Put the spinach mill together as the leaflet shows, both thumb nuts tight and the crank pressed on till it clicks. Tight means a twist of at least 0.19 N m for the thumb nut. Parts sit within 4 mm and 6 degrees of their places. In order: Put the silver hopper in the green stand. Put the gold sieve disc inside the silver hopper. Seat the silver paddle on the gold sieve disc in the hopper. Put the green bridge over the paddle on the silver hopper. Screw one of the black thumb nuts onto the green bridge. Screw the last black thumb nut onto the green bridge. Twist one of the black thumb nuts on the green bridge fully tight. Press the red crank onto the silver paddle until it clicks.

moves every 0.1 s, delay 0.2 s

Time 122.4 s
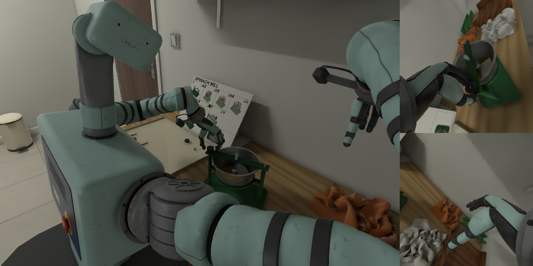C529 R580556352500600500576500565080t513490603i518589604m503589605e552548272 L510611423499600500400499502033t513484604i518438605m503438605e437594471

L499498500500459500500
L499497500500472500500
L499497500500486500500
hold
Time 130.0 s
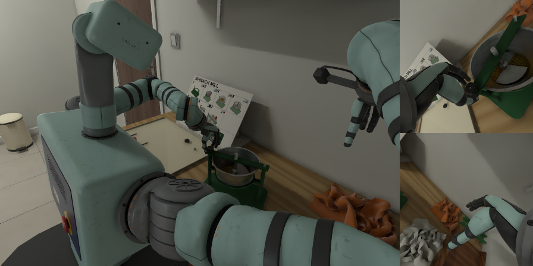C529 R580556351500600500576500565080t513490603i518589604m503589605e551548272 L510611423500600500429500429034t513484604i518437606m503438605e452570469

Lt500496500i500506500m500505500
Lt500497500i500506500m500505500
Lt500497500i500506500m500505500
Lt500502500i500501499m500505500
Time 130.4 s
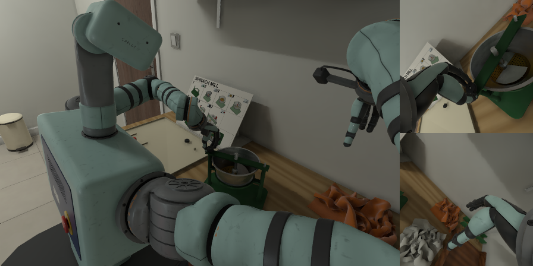C529 R580556352500600500576500565080t513490603i518589604m503589605e551548272 L510611423500600500429500429024t513480604i518444606m503443605e452570469

Lm500505500
L498499500500503500500m500505500e498510501
L499499499500520500500m500503500
L499499499500539500500t500494499i499503499m500501499
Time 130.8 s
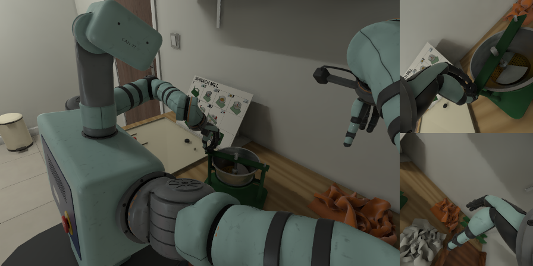C529 R580556352500600500576500565080t513490603i518589604m503589605e551548272 L510611423500600500429500430022t513481604i518445605m503448605e452570469

L498499500500547500500t500489498i499507499m501502498
L498499500500549499500t501485497i499509498m501504498e470548499
L499499499500549499500t501488497
L499499499500549499500t500490498i500510497e486527495
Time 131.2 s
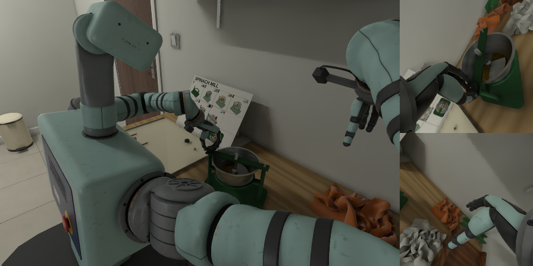C529 R580556352500600500576500565080t513490603i518589604m503589605e551548272 L510611423499600500402499480019t513478604i518445605m503449605e442587471

L499499499499549499500m500504498
L499499499499548500500e505512493
L498499499500548500500
L498499499500549500500e520499493
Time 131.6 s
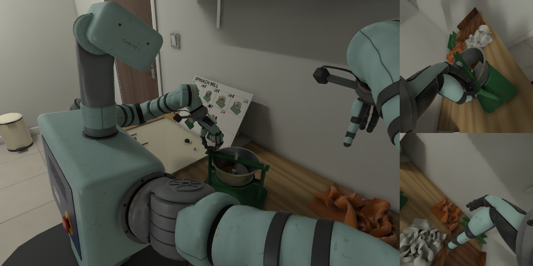C529 R580556352500600500576500565080t513490603i518589604m503589605e551548272 L510611423499600500415499552018t513477604i518445605m503449605e435600470

L498499499500549500500
L498499500500548499500
L498499500500548499500e530484492
L498499500500545500500
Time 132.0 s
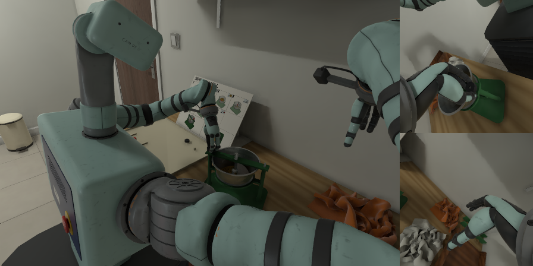C529 R580556351500600500576500565080t513490603i518589604m503589605e551548272 L510611422500600500474500596018t512478604i518446605m503449605e443599466

L498499500500527500500t502490497
L498499501501508500500
L498499501501501500500t502492498i499508498m500503499
Lt502491498i499509497
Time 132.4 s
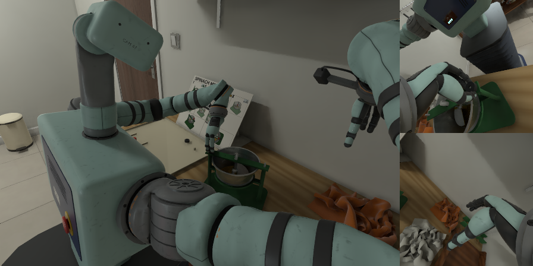C529 R580556351500600500576500565080t513490603i518589604m503589605e551548272 L510611422500600500525500597018t513478604i518446605m503449605e454592464

Lt501492498i499507498
Lt500497499i500503499m500501499
Lt500501500i501500500m500499500
Li500499500
Lt500502500i500498500m500498500
Lt500503500i500498500m500497500
Lt500506500i500495500m500492500
Lt500504500i500495500m501489500
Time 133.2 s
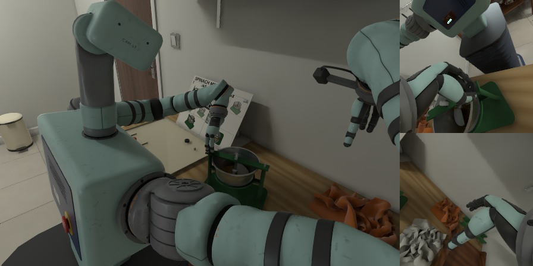C529 R580556352500600500576500565080t513490603i518589604m503589605e551548272 L510611422500600500525500597022t513479604i518443605m503447605e454592464

L498498500i499496500m501492500
Lm501497500
L498499500500497500500t500500501
L499499500500480500500
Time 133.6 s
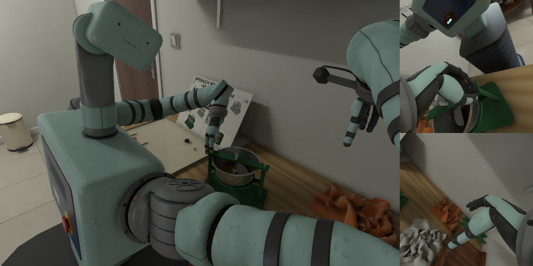C529 R580556352500600500576500565080t513490603i518589604m503589605e551548272 L510611422500600500525500597033t513483604i518438605m503437605e454592464

L499499500500461500500e477520505
L498498501500453500500
L498499501500452499500e472517506
L498499500500452499500
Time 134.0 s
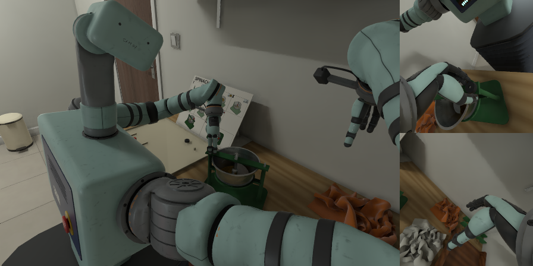C529 R580556352499600500576500565080t513490603i518589604m503589605e551548272 L510611422499600501485499599033t513483605i518438605m504438605e449596465

L499499500499452499500e478506506
L499499500500452499500
L499499500500452500500e490493506
L498498500500452500500
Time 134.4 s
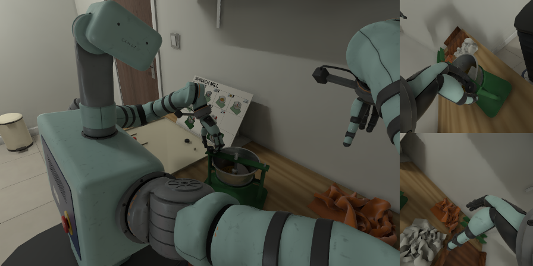C529 R580556352500600500576500565080t513490603i518589604m503589605e551548272 L510611423499600501422499562033t513483605i518438605m504438605e437601468

L498498500500452499500e509480504
L499499500500452499500
L499498500499452500500
L499498500499454500500
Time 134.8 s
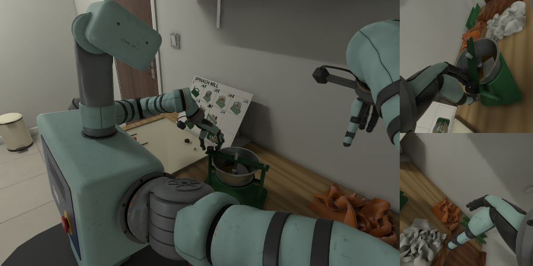C529 R580556352500600500576500565080t513490603i518589604m503589605e551548272 L510611423499600501400499493033t513483605i518438605m504438605e436594471

L499498500500459500500e532456492
L498497500501473500500
L498497500500486500500
hold
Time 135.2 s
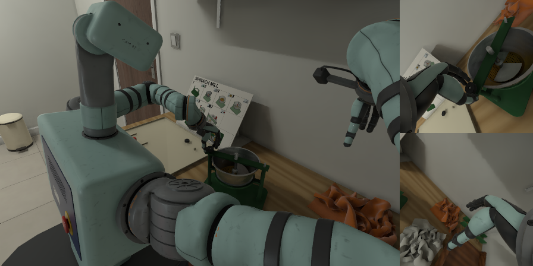C529 R580556351500600500576500565080t513490603i518589604m503589605e552548272 L510611423500600500424500435033t513483605i518438605m504438605e449576470

L498499500500499500500
hold
hold
hold
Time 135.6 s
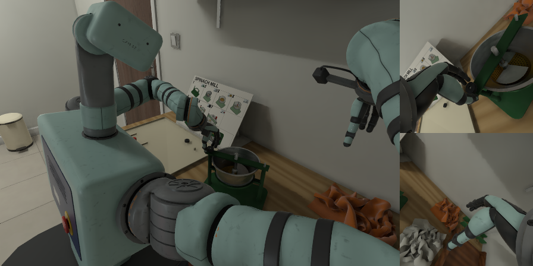C529 R580556352500600500576500565080t513490603i518589604m503589605e552548272 L510611423500600500430500429033t513483605i518438605m504438605e452571469

hold
Lt500496500i500503500m500502500
Lt500494500i500505500m500504500
Li500505500m500504500
Lt500494500i500505500m500504501
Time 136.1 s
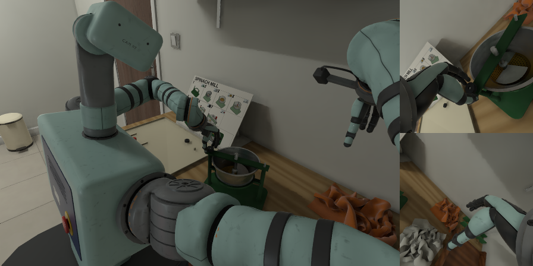C529 R580556351500600500576500565080t513490603i518589604m503589605e551548272 L510611423500600500430500429032t513483605i518438605m504438605e452571469

Lt500500499i500505500m500504501
Li500505500m500505500
Lm500506500
Li500500499m500506500
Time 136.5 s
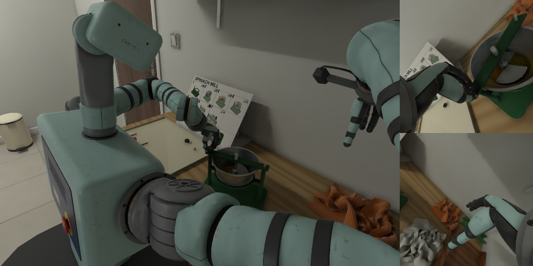C529 R580556351500600500576500565080t513490603i518589604m503589605e551548272 L510611423500600500430500429023t513479605i518444606m504443606e452571469

Lm500505499
Li500502499m500502499
L498498500500503500500t501494499i500505499
L499498499500521500500t501490498i500508498m500503498
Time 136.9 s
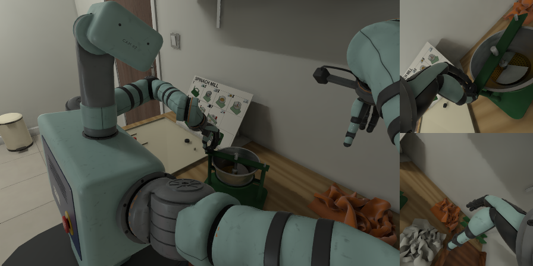C529 R580556352500600500576500565080t513490603i518589604m503589605e551548272 L510611423500600500430500429021t513481604i518445605m504449606e452571469

L499499498499540500500e470556507
L498499499499547500500t501490498m500504498
L498499500500548499500t501490498i499508498m500505498
L499499499500548499500t500489497i499510497e477536497
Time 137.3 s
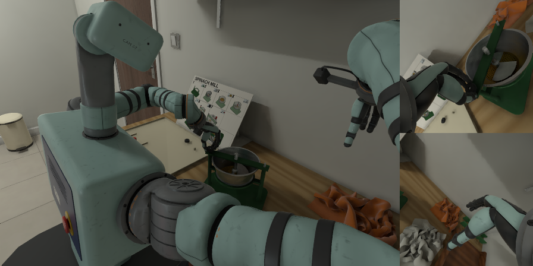C529 R580556352499600500576500565080t513490603i518589604m503589605e551548272 L510611423499600500411499455019t512479604i518446605m504448605e445583471

L499498499500549499500t500489497
L498498499499549499500e496519494
L498499500499549500500
L498498500500549500500e515504493
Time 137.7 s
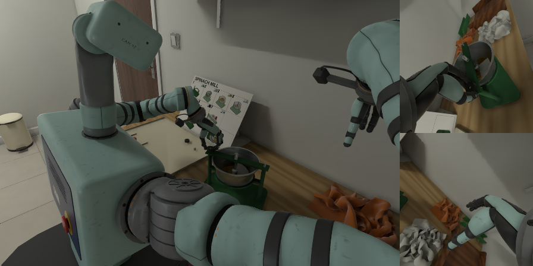C529 R580556351500600500576500565080t513490603i518589604m503589605e551548272 L510611423499600501404499527018t513478604i517446605m503449605e435598470

L498498499500548499500
L498498500500548500500
L498498500500549500500e530486493
L498498500500549500500
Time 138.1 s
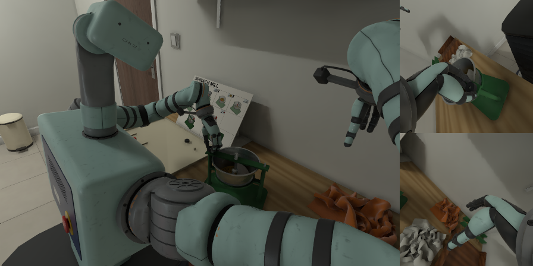C529 R580556351500600500576500565080t513490603i518589604m503589605e551548272 L510611422500600500448500585018t513478604i517446605m503449605e440601467

L498498500501545500500
L498498501501527499500
hold
L498498501500501500500t499489498i500511497
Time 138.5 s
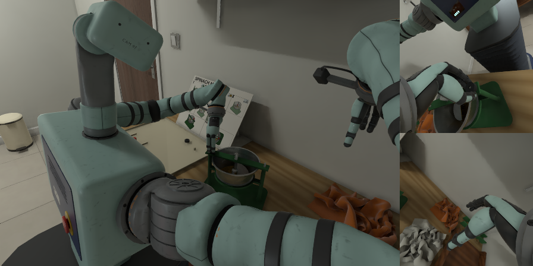C529 R580556351500600500576500565080t513490603i518589604m503589605e551548272 L510611422500600500519500598018t513478604i518446605m503449605e453593464

hold
hold
Lt500492498i499508498m500504499
Lt500498499i499503499m500501499
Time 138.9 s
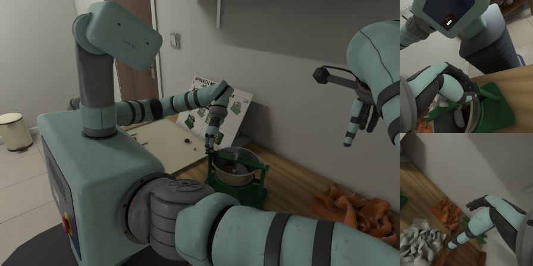C529 R580556351500600500576500565080t513490603i518589604m503589605e551548272 L510611422500600499527501596018t512478604i518446605m503449605e454592464

Lt500501500i500499500m500499500
Lt500502500i500499500m500499500
Lt501502500i500498500m500498500
Lt501503500i500498500m500498500
Lt500506500i500494499m500493499
Lt500504500m500492499
Lt500502500i500496500
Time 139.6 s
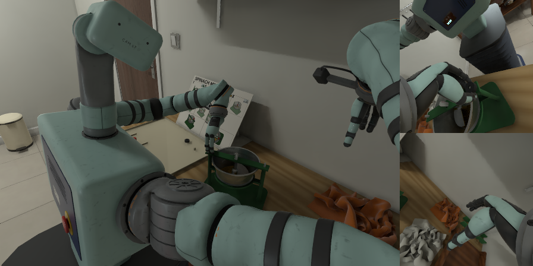C529 R580556352500600500576500565080t513490603i518589604m503589605e551548272 L510611422500600500526500597024t512480604i518443606m503446606e454592464

hold
L499498500500496500500
L499499500500479500500m501500501e489512502
L498499501501461500500
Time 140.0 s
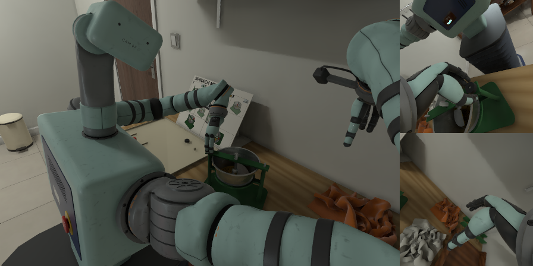C529 R580556352500600500576500565080t513490603i518589604m503589605e551548272 L510611422500600500526500597034t512484604i518438605m503438605e454592464

L498499501500453500500e472520507
L498499501500452500500
L498499501500452500500e474511506
L499499500500452499500
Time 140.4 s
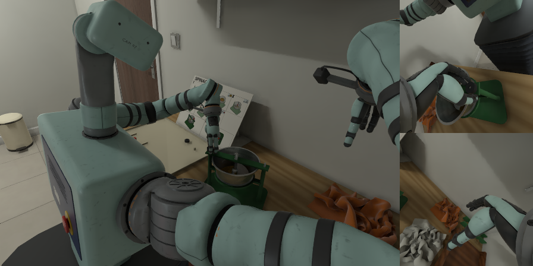C529 R580556352499600500576500565080t513490603i518589604m503589605e551548272 L510611422499600500476499597034t512484604i518438606m504438606e445598466

L499498500500452499500e483500506
L499498500500452499500
L499499500500452499500e499487505
L498499500500452500500
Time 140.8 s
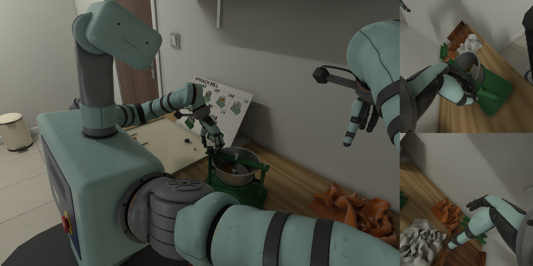C529 R580556352500600500576500565080t513490603i518589604m503589605e551548272 L510611423499600501416499555033t512484604i518438606m504438606e436600469

L498499500500452500500
L499498499500452499500e527466499
L499498499500454499500
L499498500500459500500
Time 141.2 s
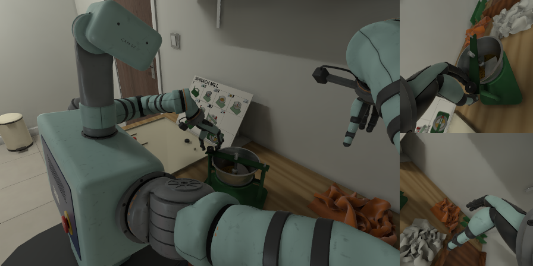C529 R580556352500600500576500565080t513490603i518589604m503589605e551548272 L510611423499600500401499484033t512484604i518438606m504438606e439590472

L499497500500473500500
L498497500500487500500
hold
hold
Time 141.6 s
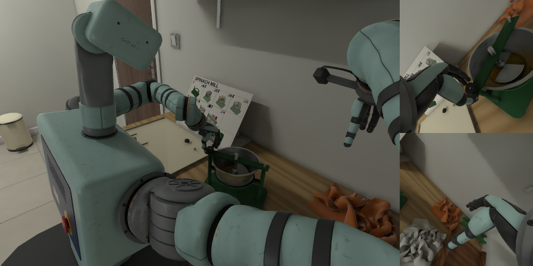C529 R580556351500600500576500565080t513490603i518589604m503589605e551548272 L510611423500600500426500432033t512484604i518438606m504438606e451572469

hold
hold
hold
hold
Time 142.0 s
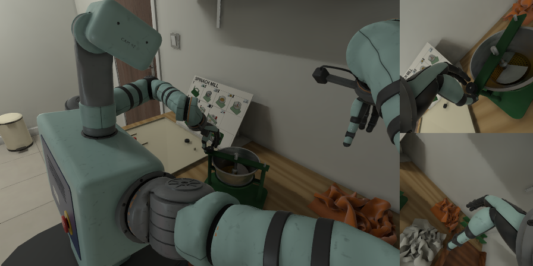C529 R580556352500600500576500565080t513490603i518589604m503589605e551548272 L510611423500600500429500430033t512484604i518438606m504438606e451571469

Lt500498501i500504500m500504500
Lt500496501i500506500m500506500
Lt500495500
L499499500500499500500t500494500i500506500m500506500
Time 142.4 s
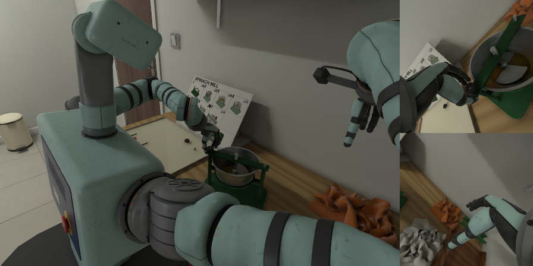C529 R580556351500600500576500565080t513490603i518589604m503589605e551548272 L510611423500600500429500430033t512484604i518438606m504438606e451571469

Lt500494500i500506500m500506500
Lt500499500i500506500m500506500
Li500502499m500506499
Lt501494499i499504499m500502499
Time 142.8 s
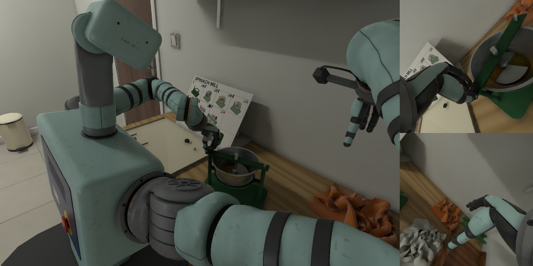C529 R580556351500600500576500565080t513490603i518589604m503589605e551548272 L510611423500600500429500429022t512480605i518445606m504446606e452570468

Lt501488497i499506498m500502498
Lt502482495i499509497m500503498
Lt502482495i500510497m500504498
hold
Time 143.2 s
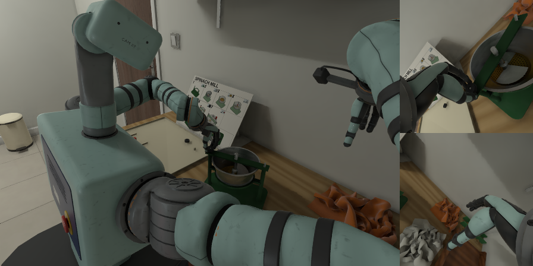C529 R580556352500600500576500565080t513490603i518589604m503589605e551548272 L510611423500600500429500429020t512480605i518447606m504448605e452570468

L499498500500504500500
L499498499499521500500i499511497e484534506
L499499499499539500500
L499499500500547499500
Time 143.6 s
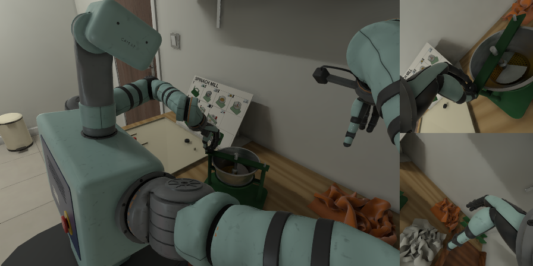C529 R580556351500600500576500565080t513490603i518589604m503589605e551548272 L510611423500600500428500431018t512478605i518447606m504448605e451571469

L499499500500549499500
L499499499500548499500e477535497
L499499499500549499500
L499499499499549500500e496519494
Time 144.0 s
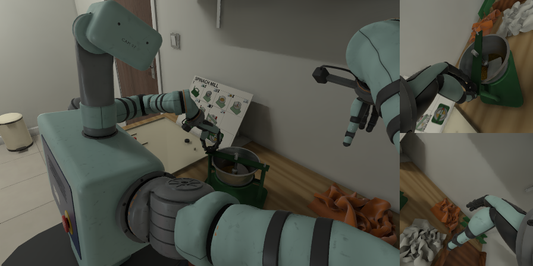C529 R580556352500600500576500565080t513490603i518589604m503589605e551548272 L510611423499600500401499490018t513478605i518446606m504448605e438592471

L499499499499548500500
L499499499500548499500e514505493
L498499499500549499500
L498498500500549500500e526493493
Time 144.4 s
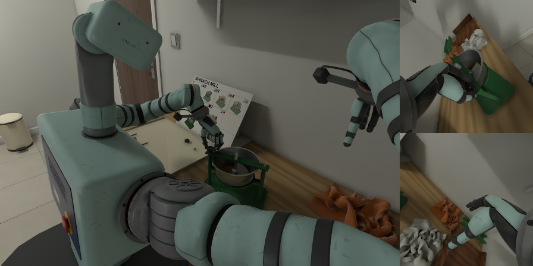C529 R580556352500600500576500565080t513490603i518589604m503589605e551548272 L510611423499600500420499560018t513478605i518446606m504448605e436600469

L498498500501548500500
L498499500501548500500t501485496i499512495
L498499500500544500500
L498498500500527500500
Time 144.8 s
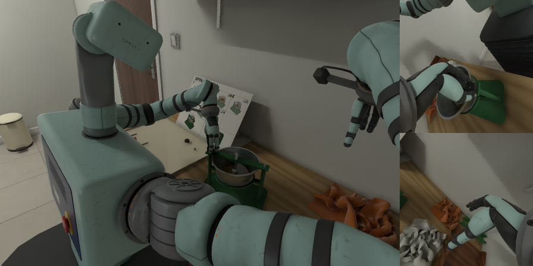C529 R580556351500600500576500565080t513490603i518589604m503589605e551548272 L510611422500600500482500598018t512477604i518446606m503448605e446598466

hold
hold
L498498501500500500500t501489498i500509498m500504499
Lt500496499i500503499m500501499
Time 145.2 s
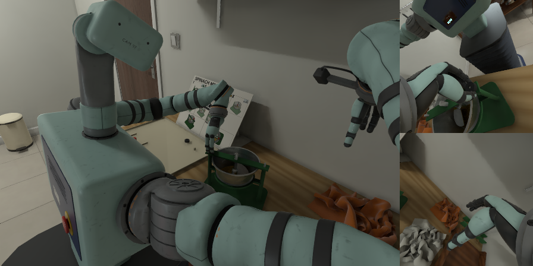C529 R580556351500600500576500565080t513490603i518589604m503589605e551548272 L510611422500600500525500597018t512477605i518446605m503448605e454591464

Lt500501500i500499500m500499500
Lt500502500
Lt500502500i500499500m500498500
Lt500503500i500498500m500498500
Lt500505500i500495500m500493500
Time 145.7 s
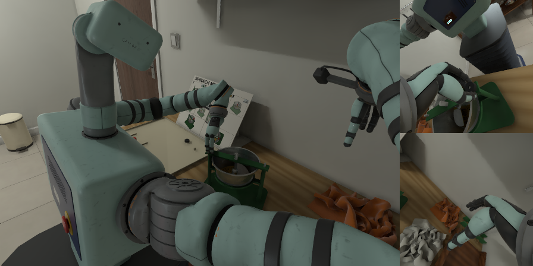C529 R580556352500600500576500565080t513490603i518589604m503589605e551548272 L510611422500600500525500597023t512479605i518443606m503445606e454591464

Li500494500m500492500
Li500496500m500494500
Lt501501500
hold
hold
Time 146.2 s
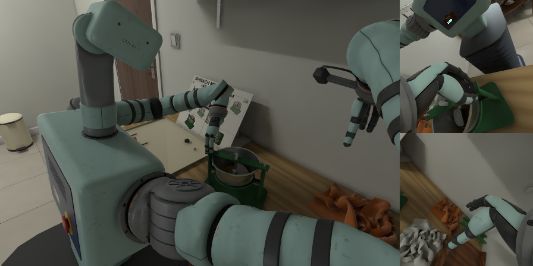C529 R580556352500600500576500565080t513490603i518589604m503589605e551548272 L510611422499600500525500597033t512484605i518438606m503438606e454591464

L499499500500497500500
L499499500501480500500e489513502
L499499500501461500500
L498499500500453499500
L498498501500452499500e471517506
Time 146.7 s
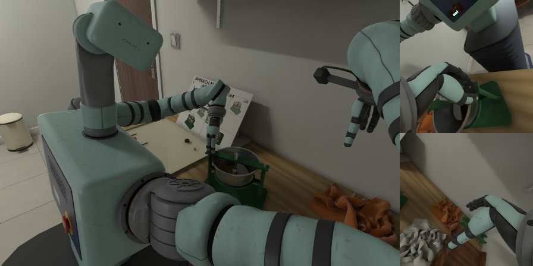C529 R580556351499600500576500565080t513490603i518589604m503589605e551548272 L510611422499600501503499600033t513484605i518438606m503438606e452594465

L498498501499452499500
L499499500499451499500
L499499500500452500500e483499507
L499499500500452500500
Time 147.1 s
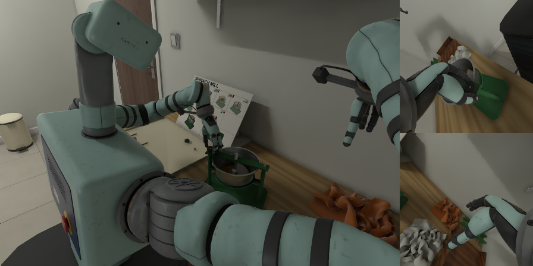C529 R580556352500600500576500565080t513490603i518589604m503589605e551548272 L510611423499600500434499576033t513484605i518438606m503438606e439600468

L499499500500452500500e499487505
L498498500500452499500
L498498500500452499500
L498498499500452500500
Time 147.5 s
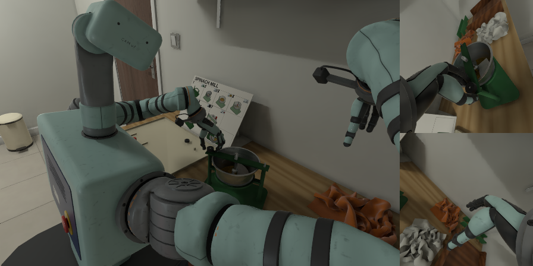C529 R580556352500600500576500565080t513490603i518589604m503589605e551548272 L510611423499600500401499511033t513484605i518438606m503438606e435596471

L499498499500454500500e533460496
L499498500500459500500
L499498500500473500500
L499498500500487500500
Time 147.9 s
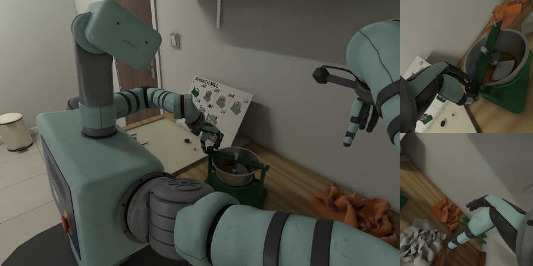C529 R580556352500600500576500565080t513490603i518589604m503589605e551548272 L510612423500600500417500444033t513484605i518438606m503438606e446581471

L498498500500495500500
hold
hold
hold
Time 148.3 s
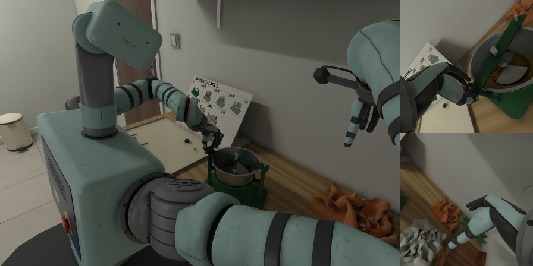C529 R580556352500600500576500565080t513490603i518589604m503589605e551548272 L510611423500600500430500429033t513484605i518438606m503438606e452571469

hold
hold
Lt500496500i500505500m500504500
Lt500494500i500507500m500506500
Lt500494500
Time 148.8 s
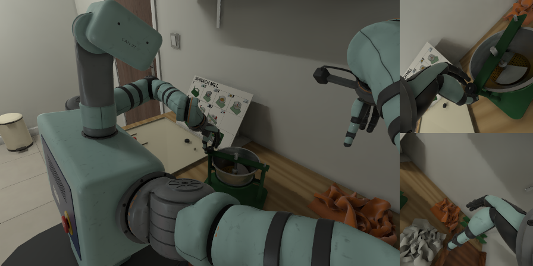C529 R580556351500600500576500565080t513490603i518589604m503589605e551548272 L510611423500600500429500429033t513484605i518438606m503438606e452571468

Lt500494500i500507500m500506500
Lt500500499i500507500m500506500
Lm500506500
Li500502499m500506500
